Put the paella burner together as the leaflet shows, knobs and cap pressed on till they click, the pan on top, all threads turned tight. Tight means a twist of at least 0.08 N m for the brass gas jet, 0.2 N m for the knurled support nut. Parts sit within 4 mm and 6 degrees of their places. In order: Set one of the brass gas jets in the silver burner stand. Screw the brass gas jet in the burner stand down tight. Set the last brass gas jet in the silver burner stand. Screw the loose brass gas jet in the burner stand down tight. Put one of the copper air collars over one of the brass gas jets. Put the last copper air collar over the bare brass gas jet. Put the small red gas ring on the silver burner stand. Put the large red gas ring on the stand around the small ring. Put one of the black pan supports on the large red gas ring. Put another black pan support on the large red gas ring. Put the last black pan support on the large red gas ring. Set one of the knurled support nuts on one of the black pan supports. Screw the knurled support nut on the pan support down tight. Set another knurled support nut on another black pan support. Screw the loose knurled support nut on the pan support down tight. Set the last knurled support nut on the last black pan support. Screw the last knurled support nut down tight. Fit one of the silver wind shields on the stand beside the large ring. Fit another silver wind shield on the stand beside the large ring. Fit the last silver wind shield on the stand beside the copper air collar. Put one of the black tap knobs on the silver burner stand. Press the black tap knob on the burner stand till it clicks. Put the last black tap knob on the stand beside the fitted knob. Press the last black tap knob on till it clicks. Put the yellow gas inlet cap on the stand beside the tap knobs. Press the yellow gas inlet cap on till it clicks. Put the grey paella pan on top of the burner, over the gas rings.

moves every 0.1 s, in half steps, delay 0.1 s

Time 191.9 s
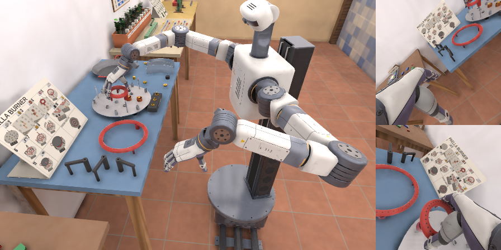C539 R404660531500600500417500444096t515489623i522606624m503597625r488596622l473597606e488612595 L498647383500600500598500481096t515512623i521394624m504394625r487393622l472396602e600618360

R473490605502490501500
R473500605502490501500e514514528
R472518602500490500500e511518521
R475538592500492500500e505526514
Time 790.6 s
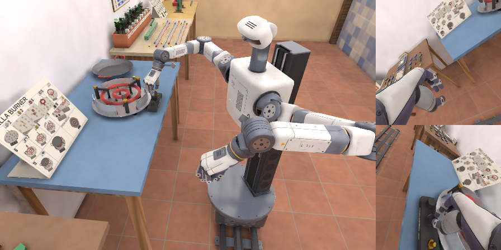C539 R448682555500600500442500418000t515537624i516556626m506544574r490540566l479539559e522638629 L518646371500600501600501497016t515469624i524438625m506438625r490460566l479461559e624608372

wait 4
R500504500
R500508500
R500510500
R500510500
R500510500
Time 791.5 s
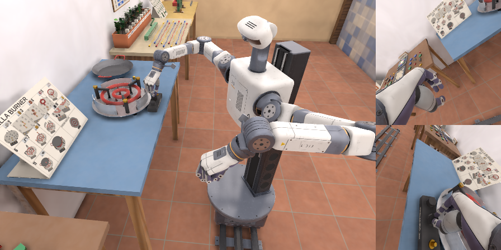C539 R448684555500600500442500418000t515537624i516556626m506544574r490540566l479539559e522638629 L518646371499600501600501497016t515469624i524438625m506438625r490460566l479461559e624608372

R499514502i500501500
R499516502
R499520502i500502500
R499524502t500501500
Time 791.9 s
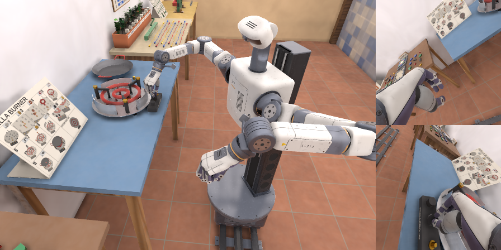C539 R448684555499600500442499418000t515537624i516555625m506544574r490540566l479539559e522638629 L519646371499600501600501497016t515469624i524438625m506438625r490460566l479461559e624608372

R500528503
R500532503i499503500
R499534502t499502500
R499538502500500497500
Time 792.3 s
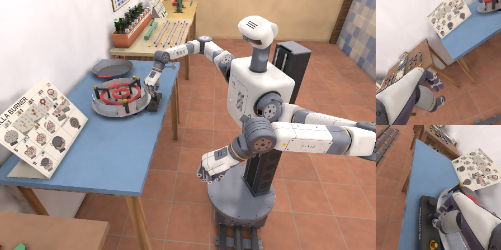C539 R448684555499600500442499418000t515537624i516556625m506544574r490540566l479539559e522638629 L519646371499600501600501497016t515469624i524438625m506438625r490460566l479461559e624608372

R499542502t500504499i500498500
R497546500t501510497i501492498m500500498r500501498l500501498
R497550500t502516494i503485494m500500497r500500497l501500497
R493506502501500498500m500500497r500500497l501500497
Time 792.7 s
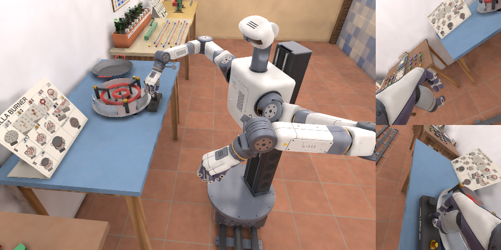C539 R448684555498600500442499419000t515538624i516554624m506544573r490540565l479539558e523638629 L519646371499600501600501497016t515469624i524438625m506438625r490460566l479461559e624608372

R493504500i502492496m500500497r500500497l501500498
R491504496t502512496m500500497r500500497l500500498 L490502500
Rm500500497r500500497l500500498
Rm500500497r500500497l500500498
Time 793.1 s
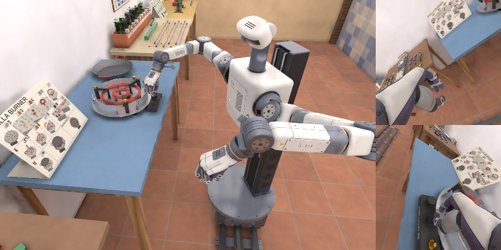C539 R447684555499600500442500419000t514542623i518551623m506544568r490540561l479539555e522638629 L518647371499600500600501497016t515469624i524438625m506438625r490460566l479461559e624608371

Rm500500497r500500497l500501498
R500504500m500500497r500501497l500501498
R503498500500498497500t501496501i498506502m500500508r500500506l500500506
R503492500t501499500i498503501m500500507l500499506
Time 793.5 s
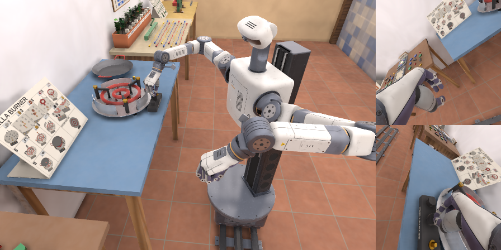C539 R448684555499600500442500418000t514542623i518553624m506543567r491540559l479540554e522638629 L518647371499600500600501497016t515469624i524438625m506438625r490460566l479461559e624608371

R500490500m500500504r499501504l500500503
Rt501503499i500498499m500500498r499501499
Rt501509497i501492497m500500497r500500497l501500498
Rt501513495i502488495m500500497r500500497l501501498
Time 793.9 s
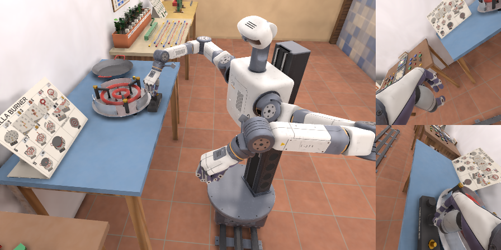C539 R448683555500600500443500418000t515542623i517554624m506544570r490540563l479540557e522638629 L518647371499600501600501497016t515469624i524438625m506438625r490460566l479461559e624608371

Rt501509497i502492497m500500497r500500497l501501498
R499486502500502500500t501505498i501495498m500500498r500501499l500500499
R496456505t500494500i499505500m500500502r500500502l501500501
R487432520500510500500t500482502i498516502m500501504r500500504l501498503
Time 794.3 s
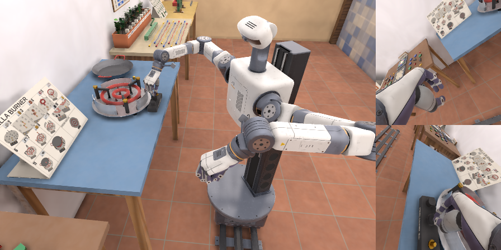C539 R447679556500600500442500419000t515542622i517554624m506544568r490541561l479540555e522638629 L518647371500600501600500497016t515469624i524438625m506438625r490460566l479461559e624608371

R474420543500522500500t499479502i498519502
R460430565500532500500t500484501m500500502r500500502l500499502
R452452579500536500500t500493500m500500502r500500502l500500501
R447474586500538500500l500500501
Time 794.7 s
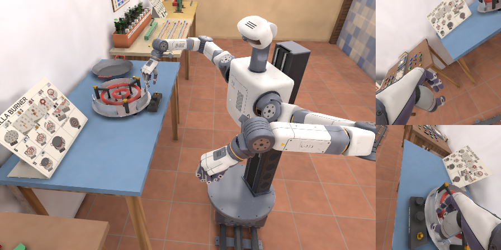C539 R442667565500600500430500429021t515522624i515572626m506544572r490540564l479539558e523636629 L518647371499600501600501497016t515469624i524438625m506438625r490460566l479461559e624608371

R449490587502540501500m500500502l500500501
R447496586502540501500m500499501
R447498586502540501500m500499501
R447500586500540500500
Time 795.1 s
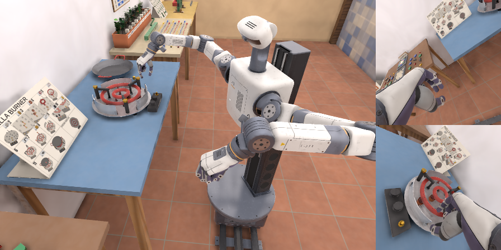C539 R430664585500600500411500454022t515522624i515573626m506544574r490540566l479539559e524636629 L518647371499600501600501497016t515469624i524438625m506438625r490460566l479461559e624608371

R449502584500540500500
R449500584502540501500
R447500586502540501500
R447500586502540501500
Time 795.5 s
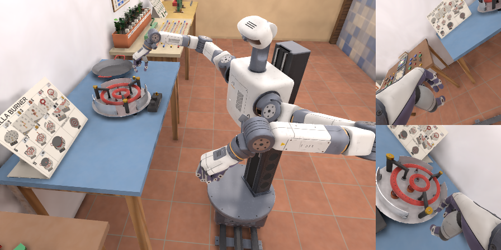C539 R420664603500600500402500481022t515522624i515573626m506543574r490540566l479539559e520638628 L518647371499600501600501497016t515469624i524438625m506438625r490460566l479461559e624608371

R449500584500540500500t500501500
R449502584500540500500
R449506584503540500500e457512477
R449518584503540500500e457508474
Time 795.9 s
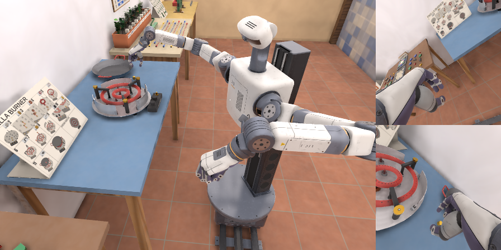C539 R411664619500600499400500506021t515522624i515573626m506543574r490540566l479539559e512641624 L518647371499600500600501497016t515469624i524438625m506438625r490460566l479461559e624608371

R447536583502540501500
R454560570502534501500
R467584550502524501500
R480586530502514501500
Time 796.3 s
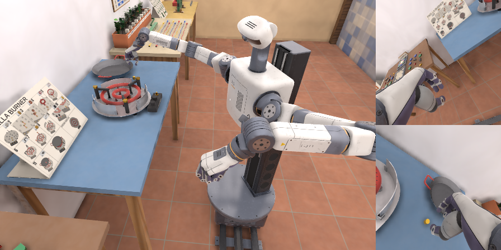C539 R402673634500600499405501531021t515522624i515573626m506543574r490540566l479539559e504644619 L518647371500600500600500497016t515469624i524438625m506438625r490460566l479461559e624608371

R492574514
R498546503
R501520498
R501504498
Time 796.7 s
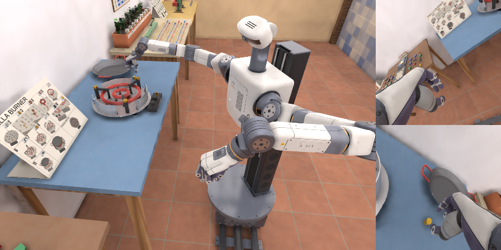C539 R400686637500600500406500535021t515522624i515573626m506543574r490540566l479539559e505646619 L518647371500600500600501497016t515469624i524438625m506438625r490460566l479461559e624608371

hold
hold
R500516500
R500532500
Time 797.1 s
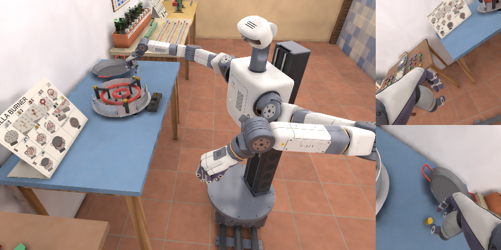C539 R400687637500600500406500535021t515522624i515573626m506543574r490540566l479539559e505647619 L518647371499600501600501497016t515469624i524438625m506438625r490460566l479461559e624608371

R500544500
R500544500
R500538500
R500526500
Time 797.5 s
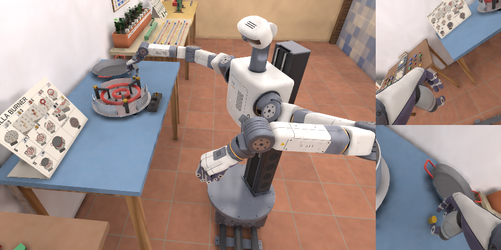C539 R400695637500600500406500535021t515522624i515573626m506543574r490540566l479539559e505649619 L518647371500600501600500497016t515469624i524438625m506438625r490460566l479461559e624608371

hold
R500504500
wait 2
Rt500504500i500495500
hold
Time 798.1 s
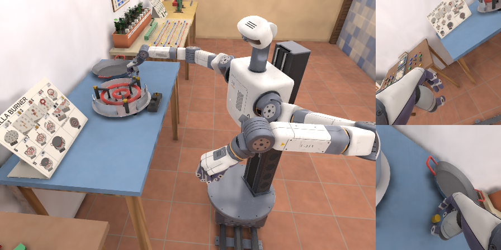C539 R400697637500600500406500535021t515523624i515573626m506543574r490540566l479539559e505649619 L518647371500600501600501497016t515469624i524438625m506438625r490460566l479461559e624608371

Ri500495500
Rt500503500i500495500
Rt500503500i500495500
Rt500503500i500495500
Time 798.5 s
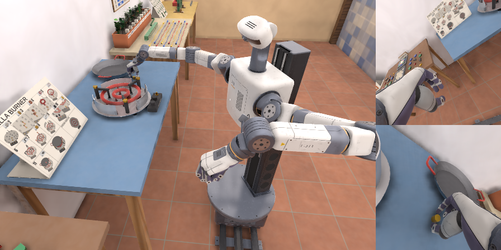C539 R400697637500600500406500535013t515527624i515567626m506543574r490540566l479539559e505649619 L518647371500600501600501497016t515469624i524438625m506438625r490460566l479461559e624608371

Rt500503500i501495500
Rt500504500i501495500
Ri501495500
Rt499500500i500498499
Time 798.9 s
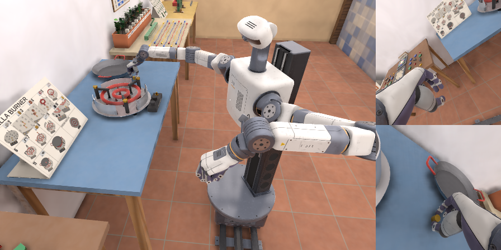C539 R400697637500600500406500535007t515530624i516561626m506543574r490540566l479539559e505649619 L518647371500600501600501497016t515469624i524438625m506438625r490460566l479461559e624608371

Rt500505498i500493497m500500499r500500499
Rt501511497i501488496m500500497r500500497l500501498
Rt502515496i502487496l501500497
Rm500500497r500500497l501501497
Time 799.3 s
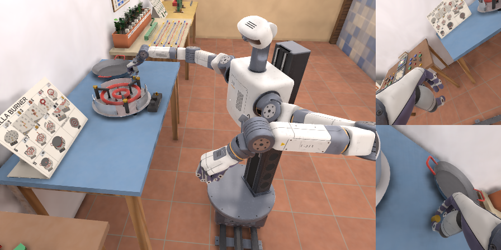C539 R400697637500600500406500535006t515530624i516559625m506544572r490540564l479539558e505649619 L518647371500600501600500497016t515469624i524438625m506438625r490460566l479461559e624608371

Ri503486495m500500497r500500497l501501497
Ri502486495m500500497r500500497
Rm500500497r500500497l500500498
Rm500500497r500500497l500500498
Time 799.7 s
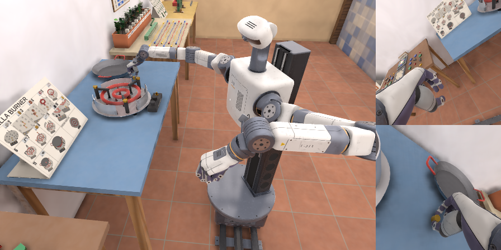C539 R400697637500600500406500535005t515531624i516559625m507544569r490540560l479540555e505649619 L518647371500600501600501497016t515469624i524438625m506438625r490460566l479461559e624608371

hold
R500496500m500500497r500501498l500501498
R500474500
R501446498m500500497
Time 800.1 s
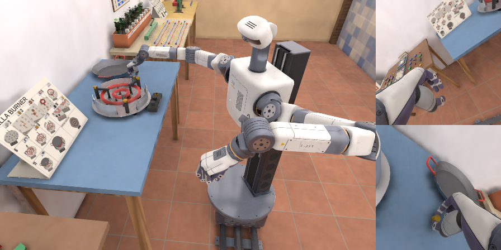C539 R400697637500600500406500535006t515531624i516559625m507544566r491541558l479541552e505649619 L518647371500600500600500497016t515469624i524438625m506438625r490460566l479461559e624608371

R506418492500496500500m500501498r499501499l500501499
R513406482500492500500
R527412465500484500500
R542426444500476500500m500500499r500501499
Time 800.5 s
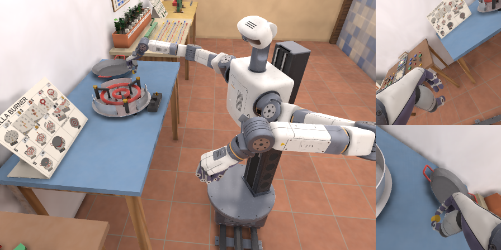C539 R403679633500600500405500530006t515531624i516559625m507545563r490542557l478542551e507645621 L518647371500600500600500497016t515469624i524438625m506438625r490460566l479461559e624608371

R555448428500468500500
R561468420498464499500
R560484418498462499500
R560492418498462499500
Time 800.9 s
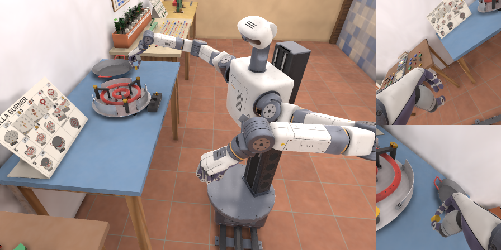C539 R413671620499600500400499510006t515531624i516559625m507545563r490542556l478542551e519639627 L518647371500600501600501497016t515469624i524438625m506438625r490460566l479461559e624608371

R560498418498462499500
R563498417498462499500
R561498416498462499500
R561498416498462499500e530484510
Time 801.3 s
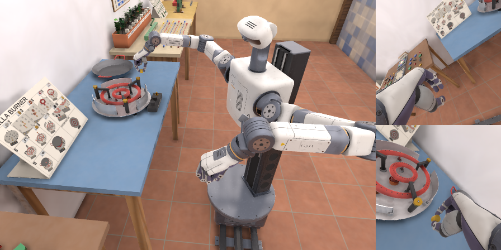C539 R425670603499600501401500483006t515531624i516559625m507545562r490542556l478542551e528634630 L518647371500600501600500497016t515469624i524438625m506438625r490460566l479461559e624608371

R560500418498464499500e524494508
R561500416498462499500e521496506
R561502416498462499500e519492505
R560510418498464499500
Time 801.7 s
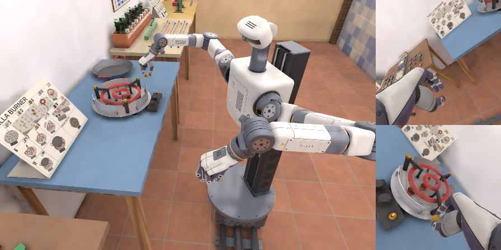C539 R437669586500600501409500458006t515531624i516559625m507545562r490542556l478542551e532632632 L518647371500600500600500497016t515469624i524438625m506438625r490460566l479461559e624608371

R558528424498466499500
R551548433498470499500
R534560455498478499500
R518558476
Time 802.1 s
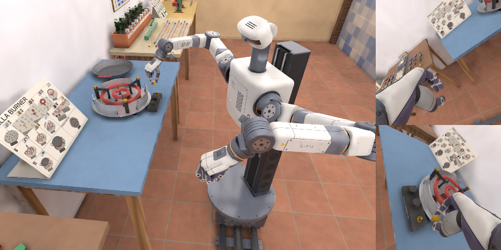C539 R448676571500600500421500439006t515531624i516559625m507545562r490542556l478542551e534631632 L518647371499600501600501497016t515469624i524438625m506438625r490460566l479461559e624608371

R505536494500496500500
R501514498
R498500499
hold
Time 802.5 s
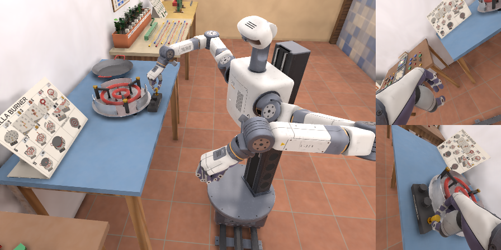C539 R449682569500600500423500436006t515531624i516559625m507545562r490542556l478542551e534631632 L518647371500600501600501497016t515469624i524438625m506438625r490460566l479461559e624608371

hold
R500502500
R497506500
R497510500
R498510499
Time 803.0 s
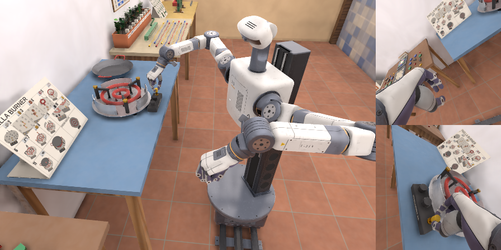C539 R449683569500600500423500436006t515531624i516559625m507545562r490542556l478542551e534631632 L518647371500600500600501497016t515469624i524438625m506438625r490460566l479461559e624608371

R500508500
R502508501
R502508501
R500510500
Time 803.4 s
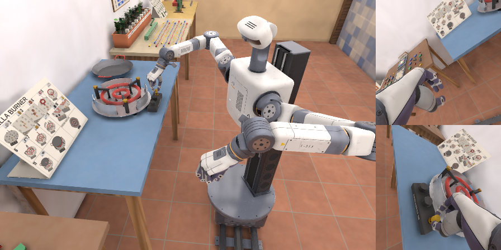C539 R449685569500600500423500436006t515531624i516559625m507545562r490542556l478542551e534631632 L518647371500600501600501497016t515469624i524438625m506438625r490460566l479461559e624608371

R500510500t502514496r500501500
R500510500
R500510500
R500510500
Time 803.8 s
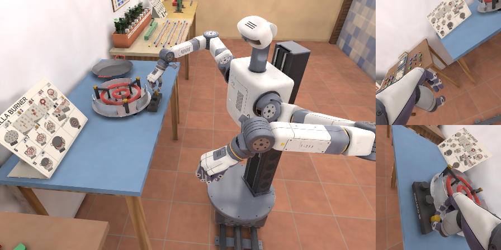C539 R449687569500600500423500436006t515531624i516559625m507545562r490543556l478542551e534631632 L518647371500600501600501497016t515469624i524438625m506438625r490460566l479461559e624608371

R500508500
hold
R500502500
hold
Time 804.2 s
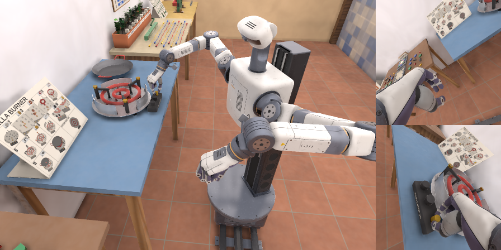C539 R449688569500600500423500436008t515530624i516560626m507545562r490543556l478542551e534631632 L518647371499600501600501497016t515469624i524438625m506438625r490460566l479461559e624608371

hold
Rt501507498i501493498
Rt500499500i500499500
Rt500498500i500502500
Rt500496500i499504500
Rt500493500i499509500m500500502r500499502l500499501
Rt500494500m500499507r500500504l501497503
Rt500498500i500505500m500499505r500499504l500498505
Rt500501500m500498505r500497504l500499503
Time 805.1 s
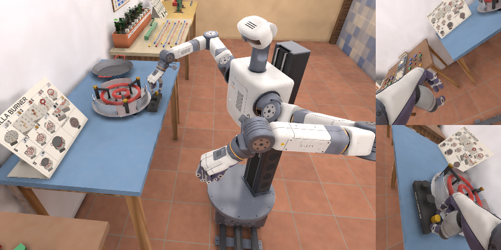C539 R449688569500600500423500436018t515523624i515568626m507544567r490543559l479540553e533631632 L518647371500600501600501497016t515469624i524438625m506438625r490460566l479461559e624608371

Rm500498504r500497504l500500502
Rr500499504l501500502
Rm500500502r500501503
Rm500501502r500500502l500500502
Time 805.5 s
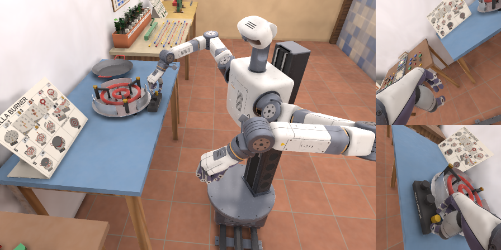C539 R449688569500600500423500436016t515525624i515569626m507542571r490540564l479539557e533631632 L518647371500600501600501497016t515469624i524438625m506438625r490460566l479461559e624608371

Rr500500502l500500502
R500498500
R500488500m499501501l500500502
R502476501m499501501
R502470501
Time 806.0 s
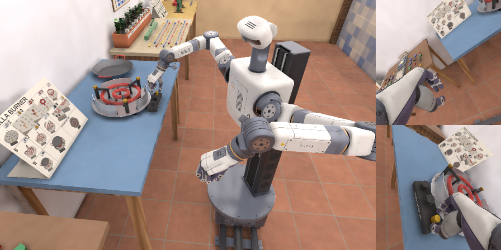C539 R449686569500600500423500436017t515525624i515569626m506543573r490540566l478539560e534631632 L518647371500600500600500497016t515469624i524438625m506438625r490460566l479461559e624608371

R502472501m500501501
R502484501
R502494501498500499500
R500500500
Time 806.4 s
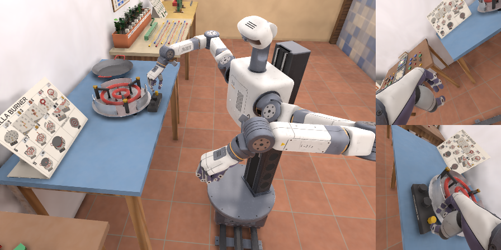C539 R449682570500600500423500436017t515525624i515569626m506544574r490540566l478539560e534630632 L518647371500600501600501497016t515469624i524438625m506438625r490460566l479461559e624608371

hold
hold
Rt500505500i500494500
hold
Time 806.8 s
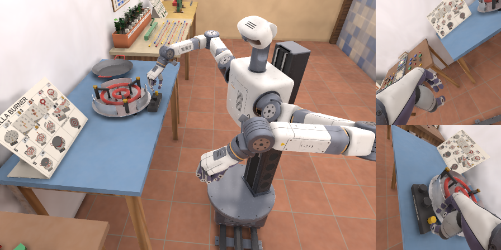C539 R449682569500600500423500436016t515526624i515568626m506544574r490540566l478539560e534630632 L518647371500600501600501497016t515469624i524438625m506438625r490460566l479461559e624608371

Ri500494500
Rt500504500i501493500
Rt500504500i501494500
Rt500504500i501494500
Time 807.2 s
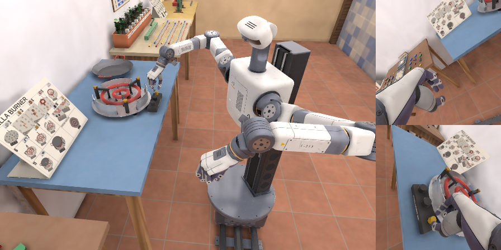C539 R449682570500600500423500436004t515532624i516559626m506544574r490540566l478539560e534630632 L518647371500600501600501497016t515469624i524438625m506438625r490460566l479461559e624608371

Rt500504500
Rt500504500
Rt500501500i500497499
Rt500506498i501493497m500500499r500500499l501500499
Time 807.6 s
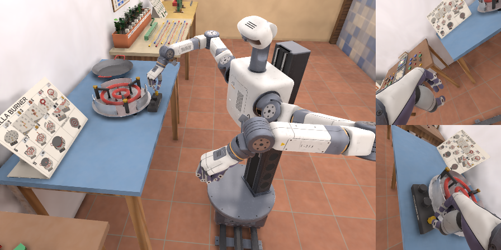C539 R449682569500600500423500436000t516536624i516556626m506544574r490540566l478539560e534630632 L518647371500600501600501497016t515469624i524438625m506438625r490460566l479461559e624608371

Rt500502500i500501500m500499500r499500500l501500500
Ri499503501
Rm500500501
hold
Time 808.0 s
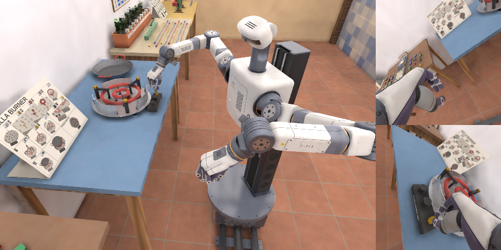C539 R449682569500600500423500436000t515537624i516556626m506544575r490540566l479539560e534630632 L518647371500600501600501497016t515469624i524438625m506438625r490460566l479461559e624608371

Rr501500500
hold
R500502500
R500506500
R500508500
R500510500
R500510500
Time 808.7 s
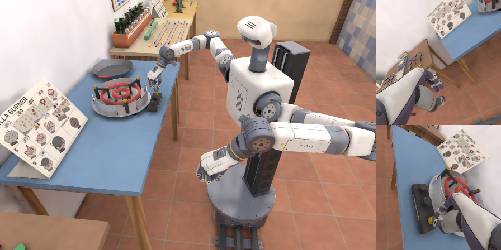C539 R449683570500600499423500436000t515537624i516556626m506544575r490540566l479539560e534630632 L518647371500600501600501497016t515469624i524438625m506438625r490460566l479461559e624608371

R500510500
R500510500
R500514500t499500500
R500516500
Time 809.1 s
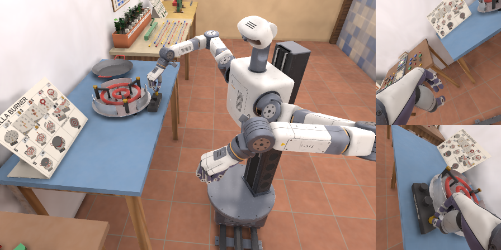C539 R449684569500600499423500437000t515538624i516556626m506544575r490540566l479539560e534630632 L518647371499600501600501497016t515469624i524438625m506438625r490460566l479461559e624608371

R499520502
R499524502
R499526502
R499530502
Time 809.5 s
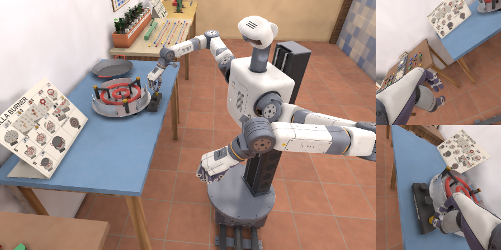C539 R449685569499600499423499437000t515537624i516556626m506544575r490540566l479539560e534630632 L519647371499600501600501497016t515469624i524438625m506438625r490460566l479461559e624608371

R499532502
R499536502
R499540502i500501500
R499544502
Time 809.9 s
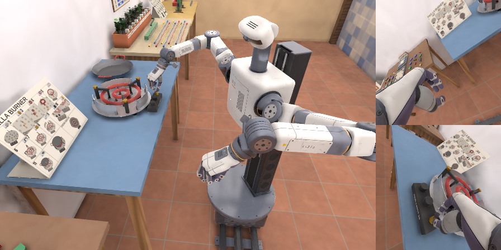C539 R449685569499600499423498437000t515537624i516556626m506544575r490540566l479539560e534630632 L519647371499600501600501497016t515469624i524438625m506438625r490460566l479461559e624608371

R498548503
R498550503t501499501
R493506502498500499500t501502500i501496499m500500499
Rt501505499i501493498m500500497r500500498l500500498
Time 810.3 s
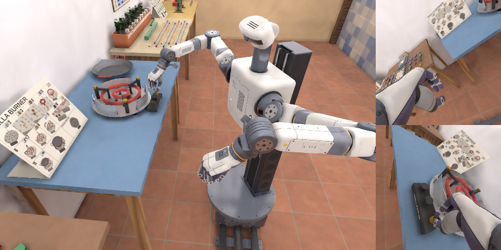C539 R449685569499600500423499437000t515538624i516557626m506544575r490540566l479539560e534630632 L519647371499600501600501497016t515469624i524438625m506438625r490460566l479461559e624608371

R492508501500500500500t501506498i501491497r500500497
Rt500509497i501493498m500500497l500500497
Rt499506498i500496499m500500497r500500497
Rm500500497l500500498 L497502500
